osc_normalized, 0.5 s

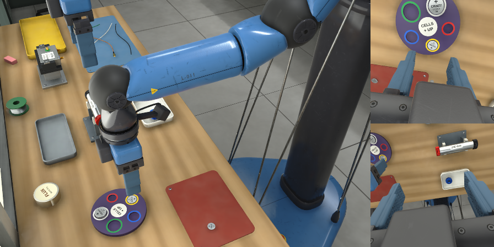R 590 -25 279, 0 0 -100, 0 -100 0, 94. L 580 167 79, 0 0 -100, 0 -100 0, 50. Camera 666 656 649, -30 -69 -66, -91 41 -1

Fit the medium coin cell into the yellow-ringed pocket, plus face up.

[0.000, 0.000, 0.000, 0.000, 0.000, 0.000, -1.00, -0.002, -0.004, 0.149, 0.000, 0.000, 0.000, -0.07]
